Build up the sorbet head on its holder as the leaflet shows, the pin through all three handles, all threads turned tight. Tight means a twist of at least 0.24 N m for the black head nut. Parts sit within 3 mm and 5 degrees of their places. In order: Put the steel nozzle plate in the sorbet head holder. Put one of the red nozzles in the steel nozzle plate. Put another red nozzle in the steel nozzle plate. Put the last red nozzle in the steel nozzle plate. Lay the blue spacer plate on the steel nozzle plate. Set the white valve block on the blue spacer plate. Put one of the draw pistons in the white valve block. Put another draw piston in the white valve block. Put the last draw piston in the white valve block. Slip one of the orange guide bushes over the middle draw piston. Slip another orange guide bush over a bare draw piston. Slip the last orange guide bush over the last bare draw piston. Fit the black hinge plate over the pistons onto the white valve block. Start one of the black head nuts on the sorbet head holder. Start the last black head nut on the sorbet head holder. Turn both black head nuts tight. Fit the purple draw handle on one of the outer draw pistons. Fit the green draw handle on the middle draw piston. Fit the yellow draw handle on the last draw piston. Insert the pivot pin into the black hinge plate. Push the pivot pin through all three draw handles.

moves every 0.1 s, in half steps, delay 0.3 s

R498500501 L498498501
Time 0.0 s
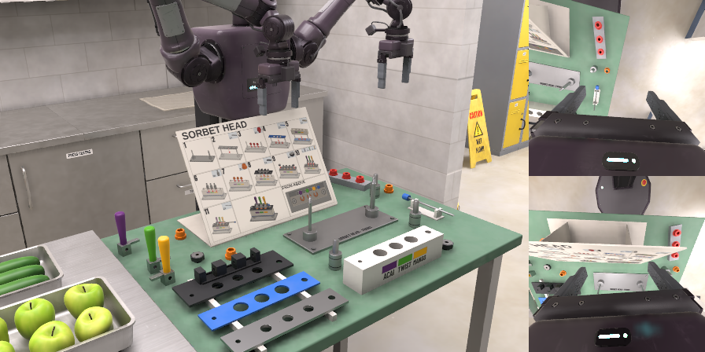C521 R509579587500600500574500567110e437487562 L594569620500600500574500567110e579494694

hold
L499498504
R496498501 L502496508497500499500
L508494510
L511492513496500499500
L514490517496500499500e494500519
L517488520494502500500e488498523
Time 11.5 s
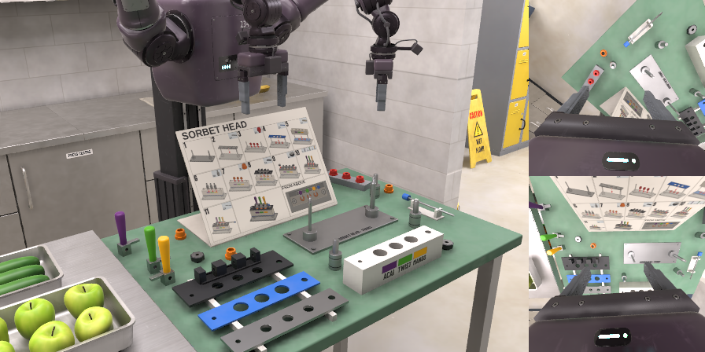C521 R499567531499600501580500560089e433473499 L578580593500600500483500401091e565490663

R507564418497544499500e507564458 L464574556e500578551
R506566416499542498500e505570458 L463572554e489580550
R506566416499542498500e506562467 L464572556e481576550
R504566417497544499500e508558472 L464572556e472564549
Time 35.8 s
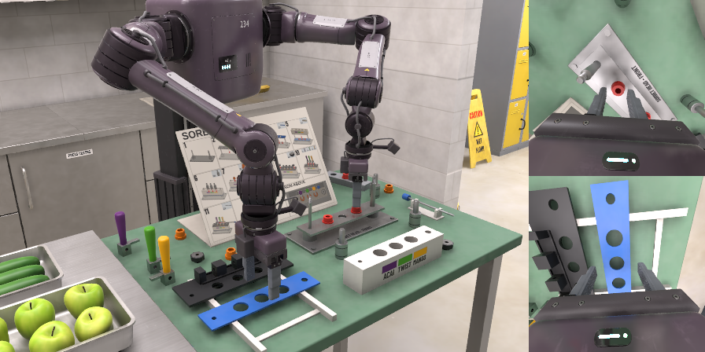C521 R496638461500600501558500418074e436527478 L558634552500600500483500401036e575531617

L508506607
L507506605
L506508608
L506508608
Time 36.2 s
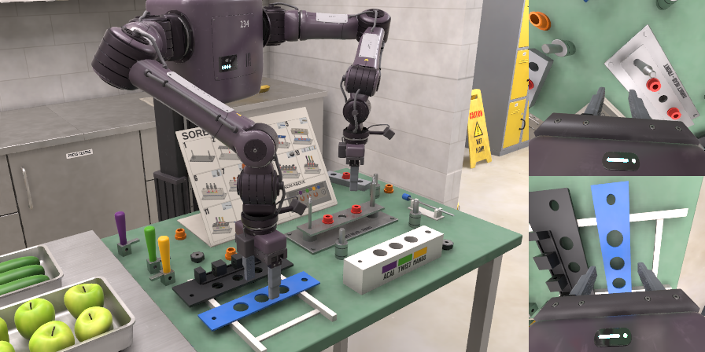C521 R496638461500600500558500418074e436527478 L560630574500600500483500401042e579528637

L506508609
L508506607
L506506601
L505506587
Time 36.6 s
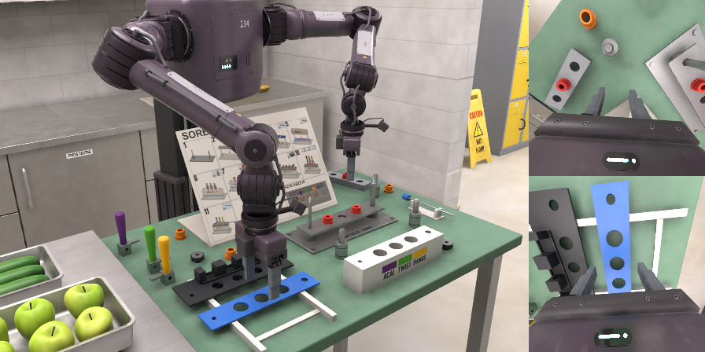C521 R496638461500600501558500418074e436527478 L561632597500600500483500401042e576528661

L505504566
L500502540
L499500515
hold
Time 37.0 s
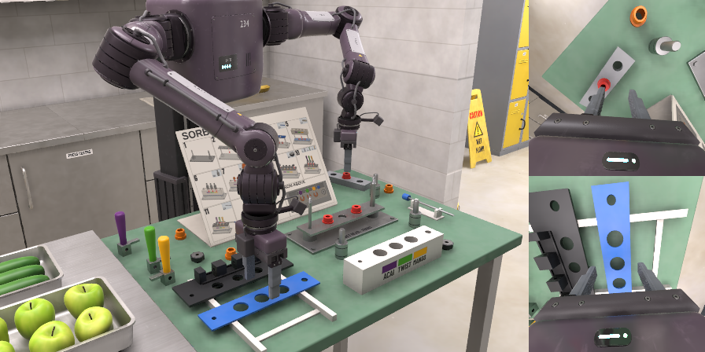C521 R496638461500600500558500418074e436527478 L562633617500600500483500401042e564528684

L500498500
hold
L499510503
L499532503
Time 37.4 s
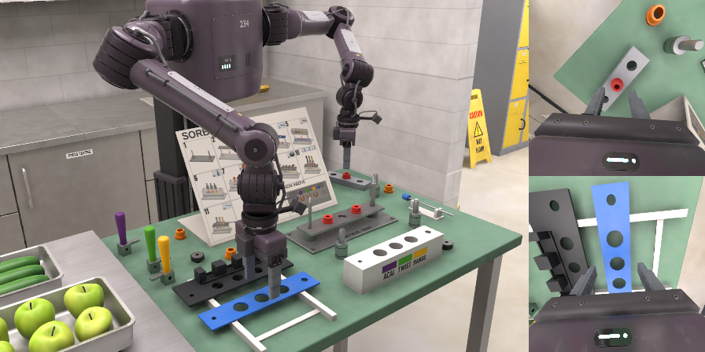C521 R496638461500600500558500418074e436527478 L563634624500600500483500401042e560529689

L499542503
L498536501
L498520501
L498508501
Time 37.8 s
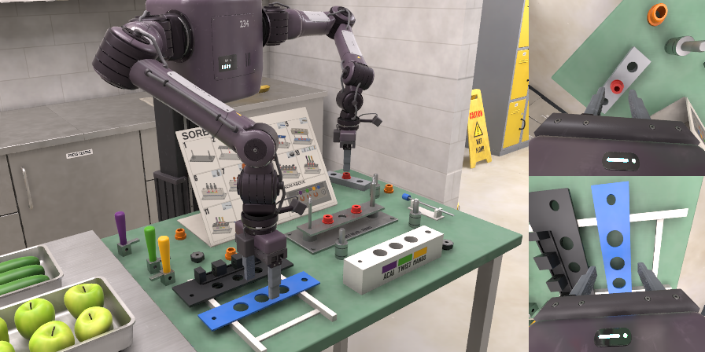C521 R496638461500600500558500418074e436527478 L563637624500600500483500401042e561529688

hold
hold
L499498503500500500468
hold
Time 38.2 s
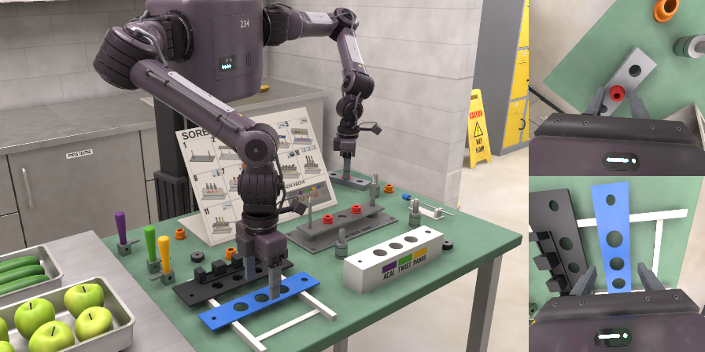C521 R496638461500600500558500418074e436527478 L563642624500600500483500401042e563530685

hold
hold
L498498501
hold
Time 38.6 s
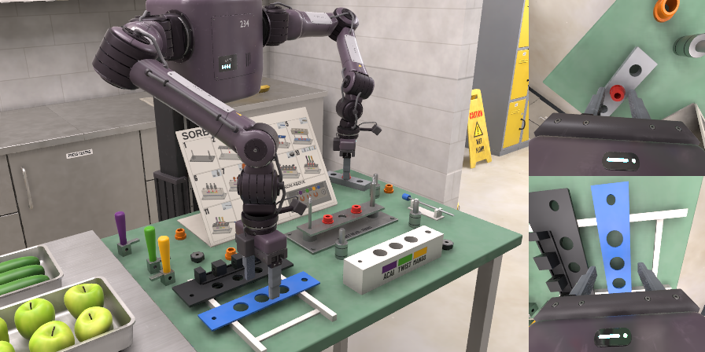C521 R496638461500600500558500418074e436527478 L563642624500600500483500401042e563530685

hold
hold
L498486501
L498466501
L496450487
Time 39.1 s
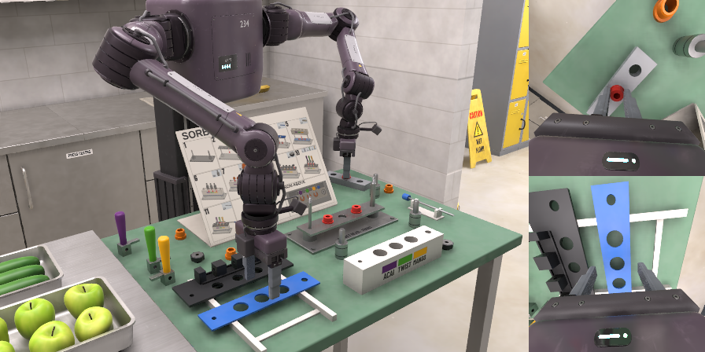C521 R496638461500600500558500418074e436527478 L563642624500600500483500401023e563530685

L490442463
L485454435
L482478413
L480494399
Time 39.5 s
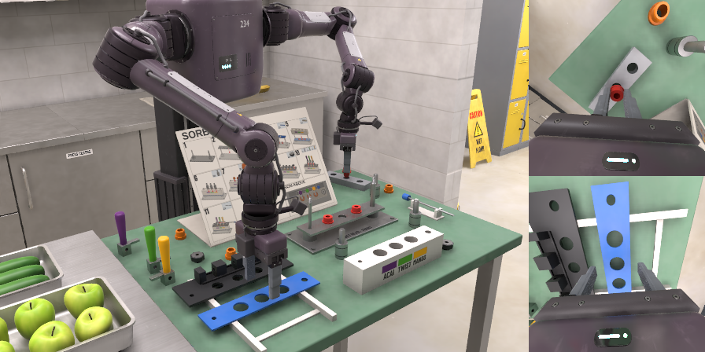C521 R496638461500600500558500418074e436527478 L563636623500600500483500401023e561529687

L478498396
L475498397e539502380
L475498399e527500382
L478496400
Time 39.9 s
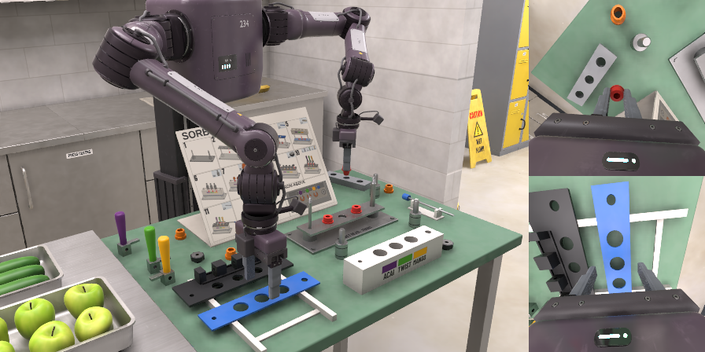C521 R496638461500600500558500418074e436527478 L560630605500600501483501401023e572529670

L478498400
L478500400
L479498397
L480496399
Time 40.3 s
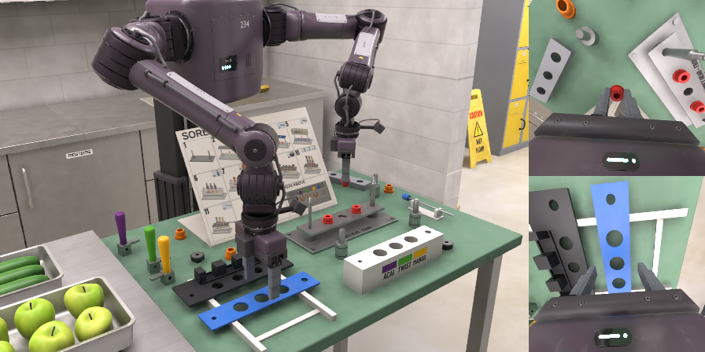C521 R496638461500600500558500418074e436527478 L555629581500600501483501401023e579530644

L480498406
L482498420e471502419
L486496439
L493496465
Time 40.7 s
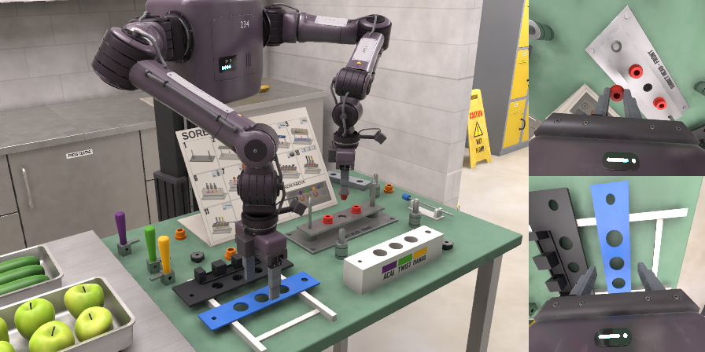C521 R496638461500600500558500418074e436527478 L551629558500600501483501401023e576532621

hold
hold
hold
L499500503
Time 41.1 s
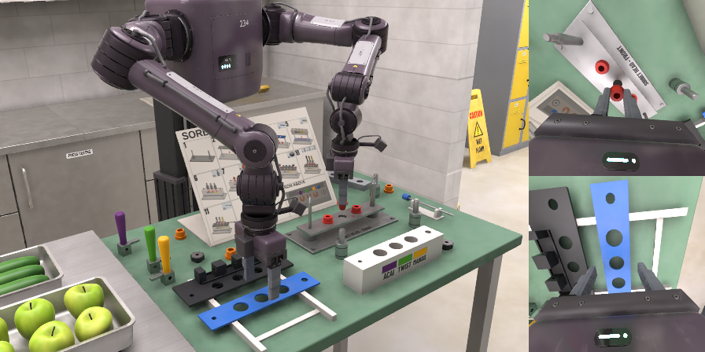C521 R496638461500600501558500418074e436526478 L548629544500600501483501401023e572532608

L499506503
L499518503
L499526504
L500524506
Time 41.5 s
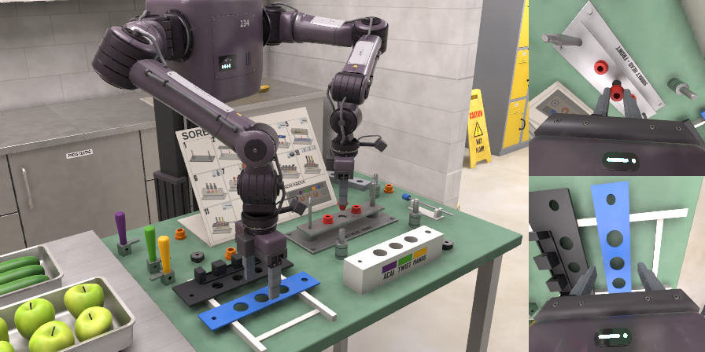C521 R496638461500600500558500418074e436526478 L548629544500600500483500401023e572532608

L501520504
L501516502
L499516503
L499514504
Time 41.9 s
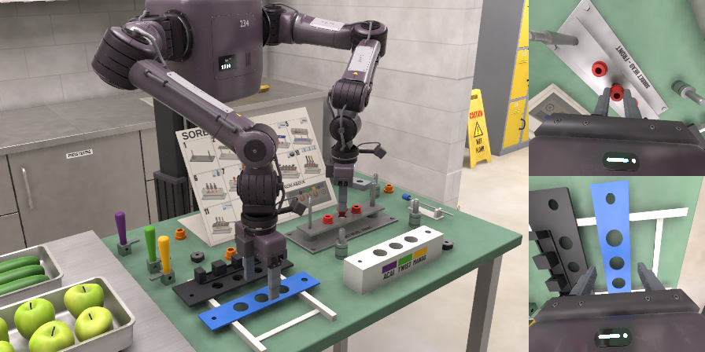C521 R496638461500600501558500418074e436526478 L548634544500600501483500401023e571535607

L499510504
hold
hold
R499514503 L501502502500500500513
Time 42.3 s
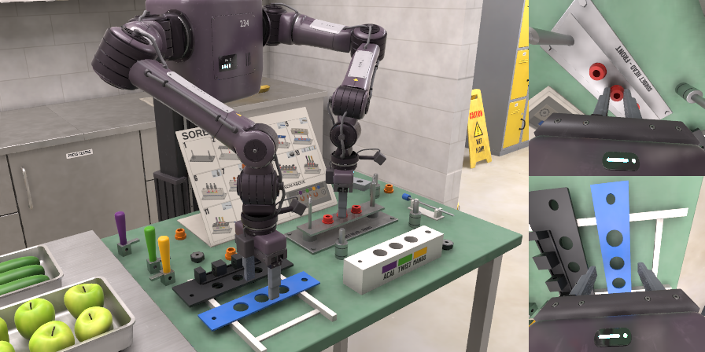C521 R496638461500600501558500418074e436526478 L548638544500600501483501401023e570537607

R499530503
R501532502
R501522502
R501510502
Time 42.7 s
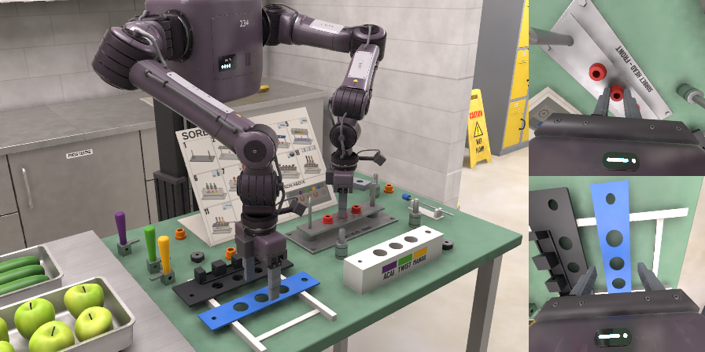C521 R496639461500600501558500418074e437527478 L548638544500600501483500401023e570537606

hold
hold
R497496505500500500468
hold
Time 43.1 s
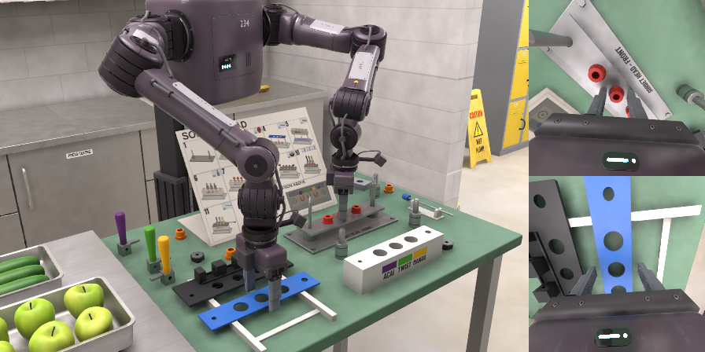C521 R496645461500600501558501418074e439530478 L548639544500600501483501401036e570538606

hold
hold
hold
hold
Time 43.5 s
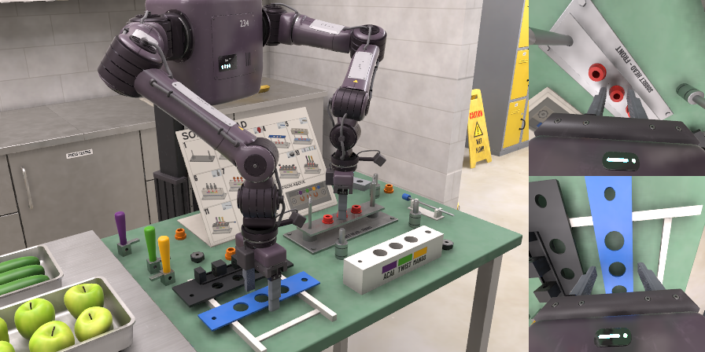C521 R496645461500600501558501418074e439530478 L548639544500600500483500401036e570537606

R499496503 L499494504
R499478503 L499476504
R502456506 L503456503
R514440525 L517436501500494500500
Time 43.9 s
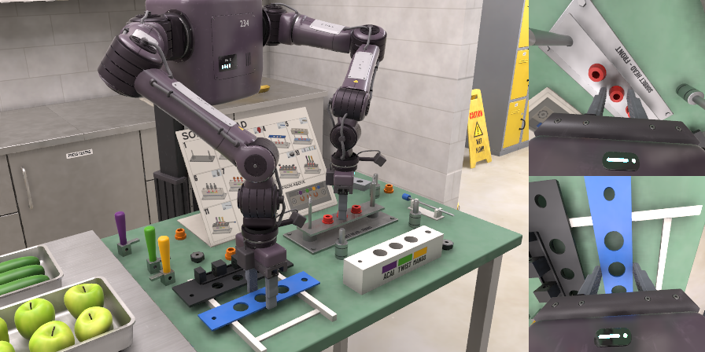C521 R496645461500600501558501418055e438530478 L548639544500600500483500401036e570537606

R528438546 L534424500500486500500e509448508
R540448565498500501500 L552420500500478500500
R549460579 L567424499500474500500e503424510
R552466582 L571426498500474500500e494410502
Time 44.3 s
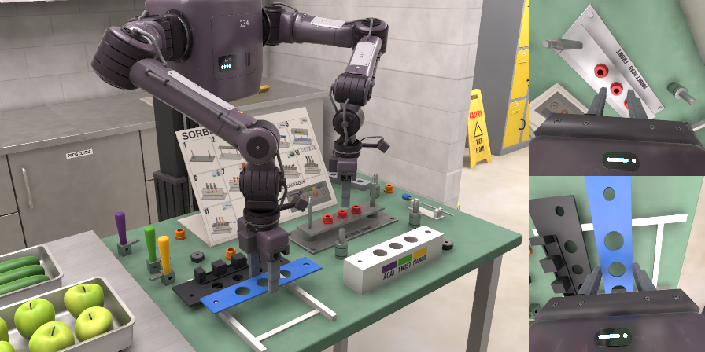C521 R498635464500600501558500418055e436526478 L551628543500600500487500401036e572533608

R552468582 L570424496500474500500e492434502
R550468583 L568426497500472500500e493452504
R550466583 L569426499500472500500e490452501
R551466584 L566428497500474500500e485454492
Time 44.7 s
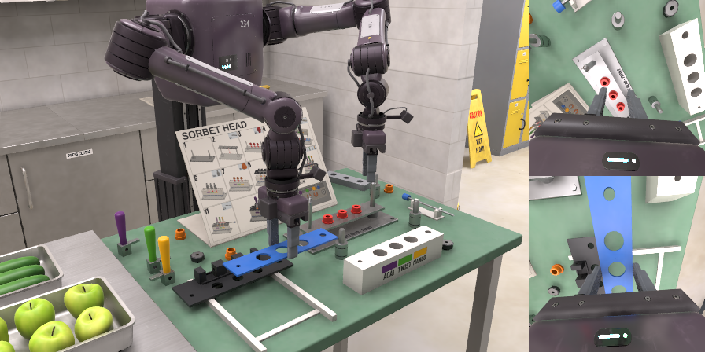C521 R509627481500600500558500418055e442523478 L565611543500600500506500400036e573516611

R551468584 L562434497500476500500e481458487
R553472584 L550446498500480500500
R553476584 L534462500499486498500
R553480584e578478540 L515482501
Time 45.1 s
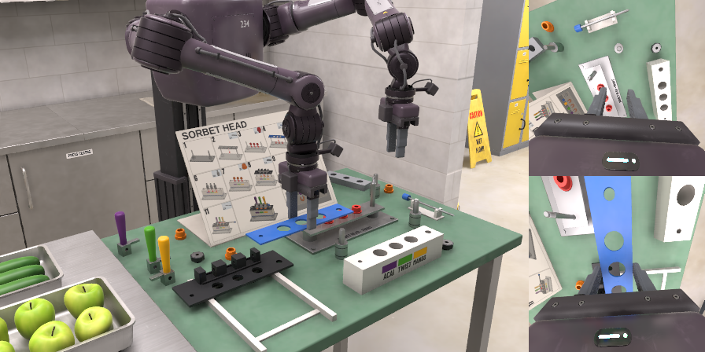C521 R520620499500600500558500418055e453521481 L581595541500600500526500404036e571505613

R553484586e575476543
R553488586e572496546
R551492586e569506549
R550496583e567496556
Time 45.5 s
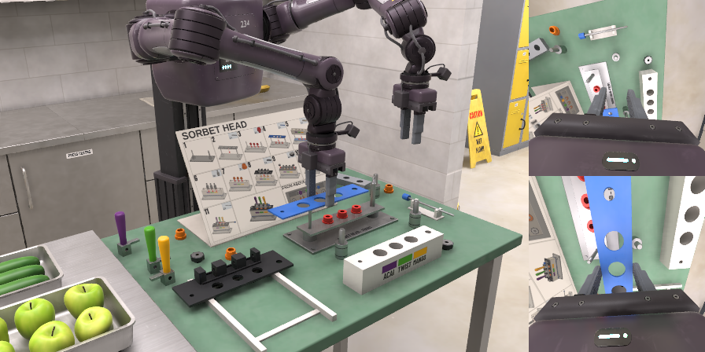C521 R532615518500600500558500418055e468518488 L587588541500600500534500406036e569500612

R546500576e562490560
R536502560e548496552
R524502541
R509500520
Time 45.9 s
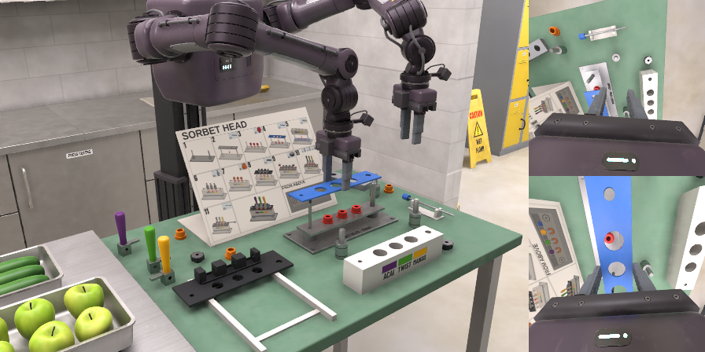C521 R543614536499600500558500418055e483517499 L587588541500600500534500406036e569501612

hold
hold
hold
hold
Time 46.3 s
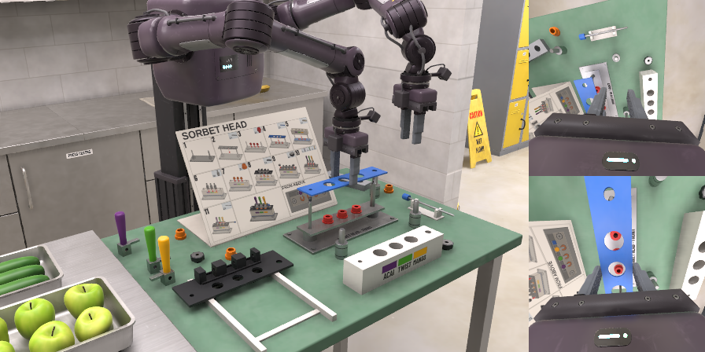C521 R548615544500600500558500418055e491517507 L587588542500600500534500406036e569501612

hold
R498510501
R496520499
R496524499
R497526499
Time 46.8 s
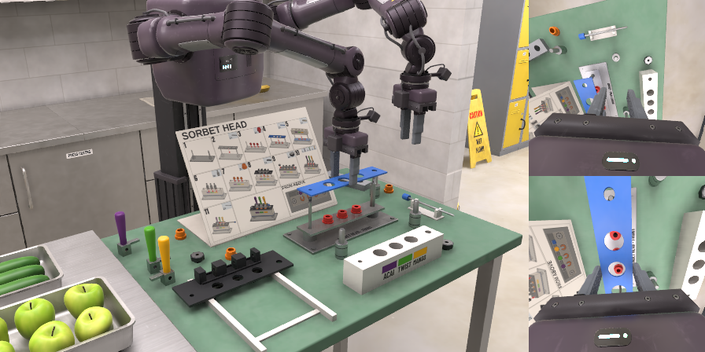C521 R548615544500600500558500418055e491517507 L587588541500600500534500406036e569501612

R496536501
R496546501
R498552501
R498552501
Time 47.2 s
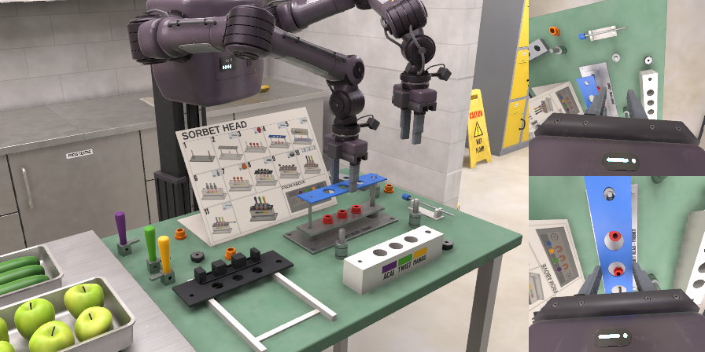C521 R548620544500600500558500418055e491520508 L587588541500600500534500406036e569501612

R498548501
R498542501
R496532501
R496518501
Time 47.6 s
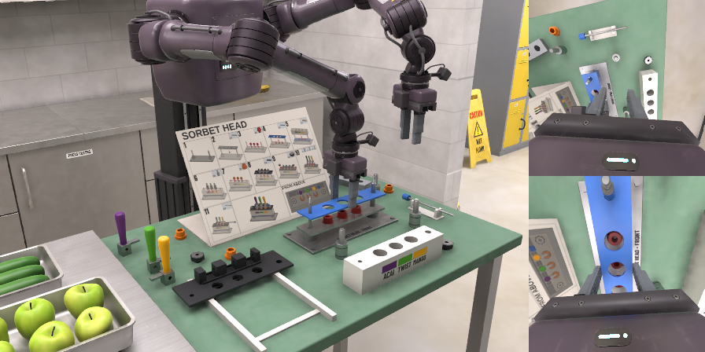C521 R548632544499600500558500418055e493526509 L587588541500600500534500406036e569501612

R496508501
hold
hold
R498500501500500500513
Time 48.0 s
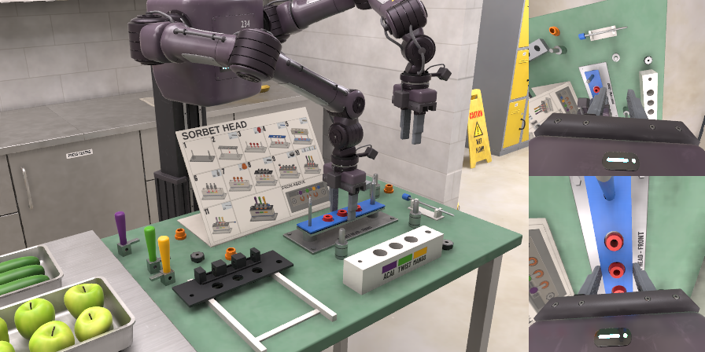C521 R548639544500600500558500418055e494531511 L587588541500600500534500406036e569501612

hold
hold
hold
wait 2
R495484497
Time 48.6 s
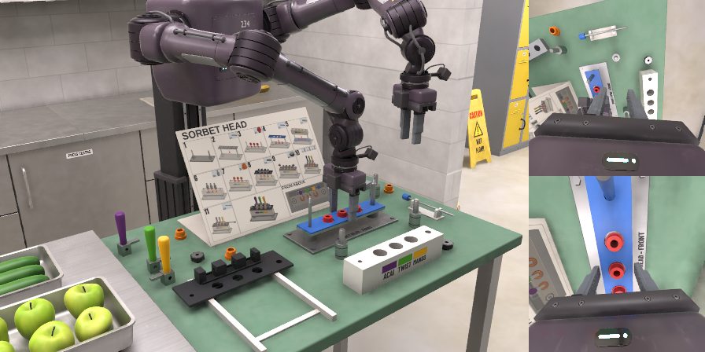C521 R548639544500600500558500418067e494531511 L587588541500600500534500406036e569501612

R496458495
R496444474500500500510
R490446442
R487462414
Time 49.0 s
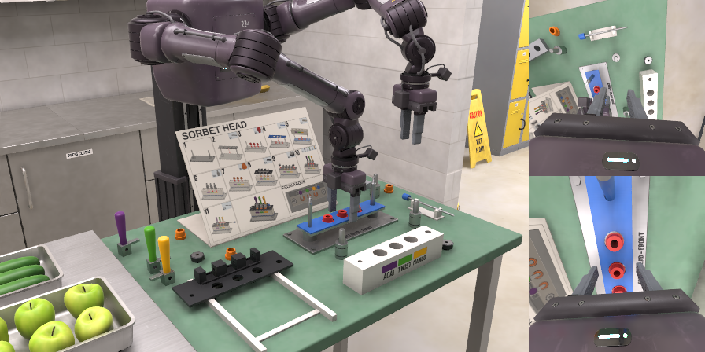C521 R548638544500600500558500418068e493531510 L587588541500600500534500406036e569501612

R487482397
R486496393
R486498393
R486498393
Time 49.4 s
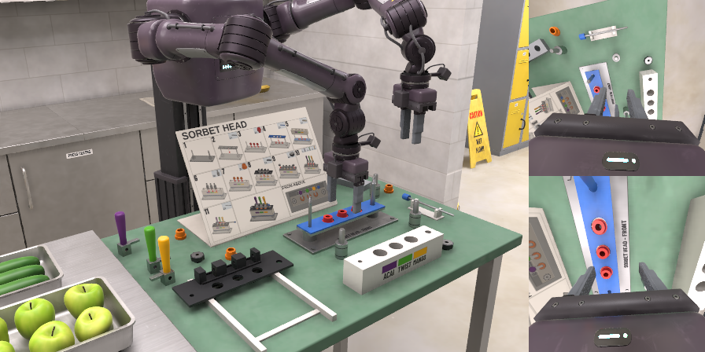C521 R547628532500600500558500418078e488523503 L587588542500600500534500406036e569501612

R486498393
R486498393
R489498394
R489498394
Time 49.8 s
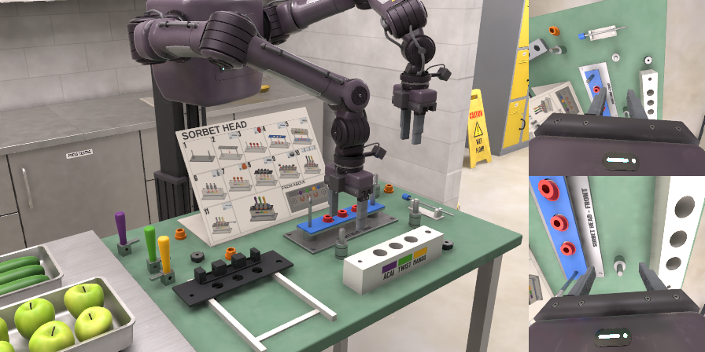C521 R545627511500600500558500418078e480521496 L587588541500600500534500406036e569501612

R486498393e502522499
R487498395e510532505
R486498399e521538514
R489498415
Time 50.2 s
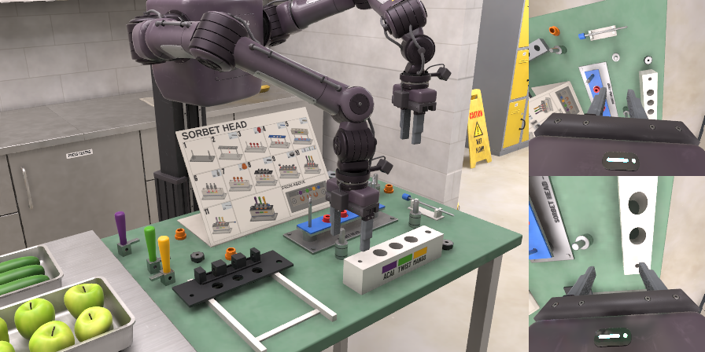C521 R543627484500600500558501418078e477522493 L587588541500600500534500406036e569501612

R490500438
R495496464
R496496487
hold
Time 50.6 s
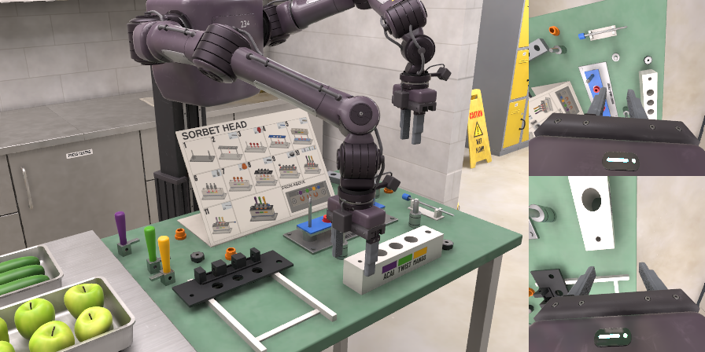C521 R541627461499600501558501418078e479528495 L587588541500600500534500406036e569500612

hold
hold
hold
R494498506
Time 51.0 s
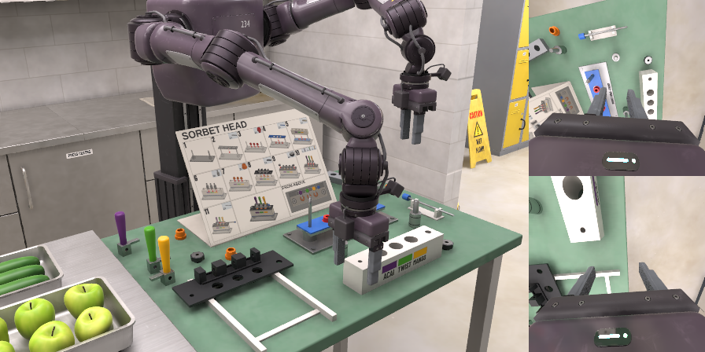C521 R541627456500600500558500418078e482530497 L587588541500600500534500406036e569500612

R492498509
R490496508
hold
hold
R496500506
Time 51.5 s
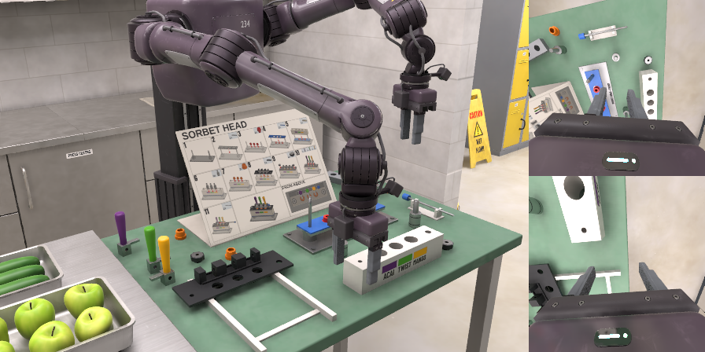C521 R541627456500600500558500418078e481530496 L587588541500600500534500406036e569500612

hold
B500503500
B500512500
B500525500
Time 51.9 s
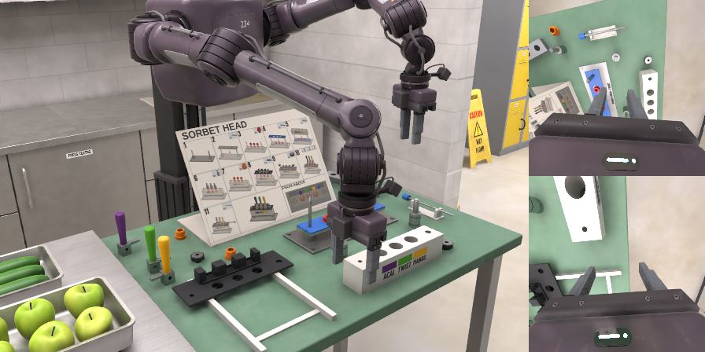C521 R540627456500600500558500418078e480529496 L587588541500600500534500406036e569500612

B499537500
B499547500
B499552500
B499554500
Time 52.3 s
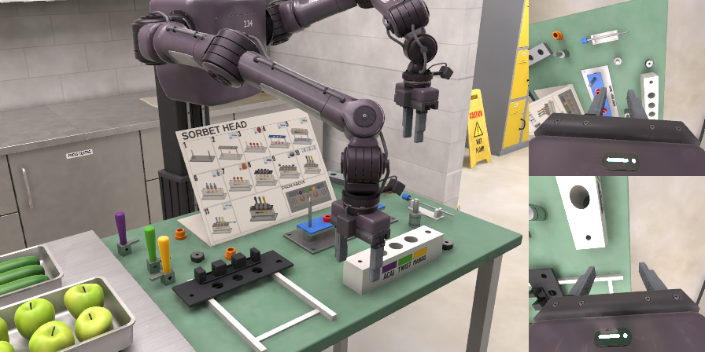C521 R544628461500600501557500418078e484529500 L591588545501600500534500406036e573500616

B499553500
B500548499
B500540500
B499529500
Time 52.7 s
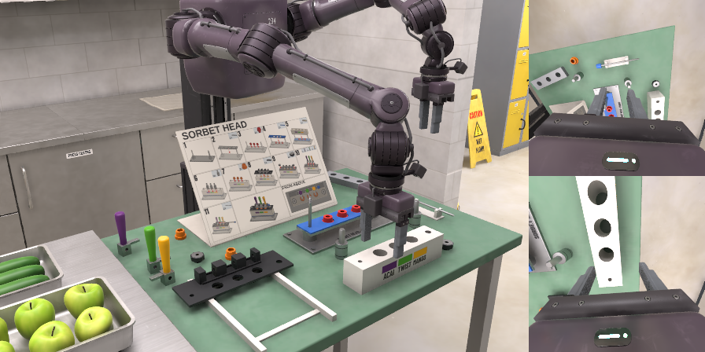C521 R560627481500600500558500418078e498529517 L607588566500600500534499406036e587500634

B499517500
hold
hold
hold
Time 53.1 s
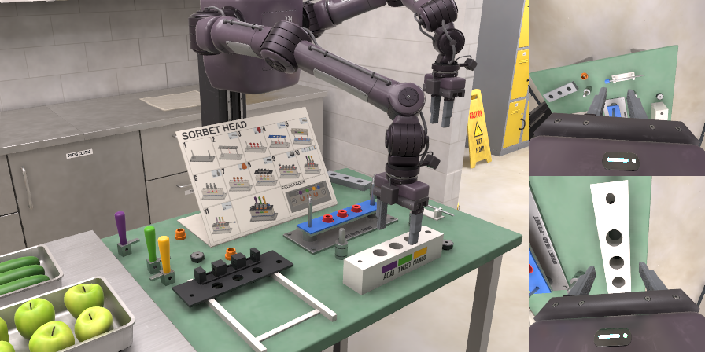C521 R570627493499600500557500418078e509530531 L617589578500600499534499406036e598500648

hold
hold
hold
hold
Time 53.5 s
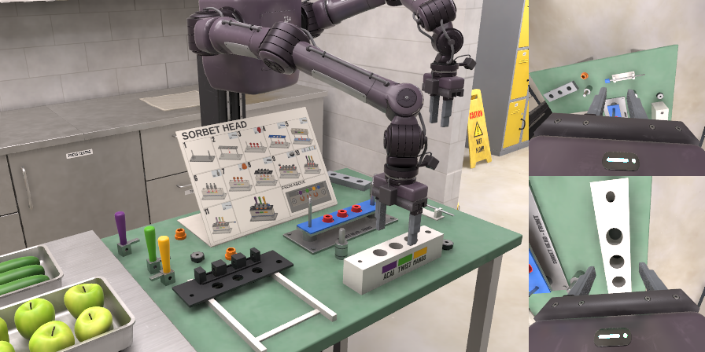C521 R569627492500600500557500418078e510530532 L616588577501600500534500406036e599500649

hold
hold
R494520500
R494544500
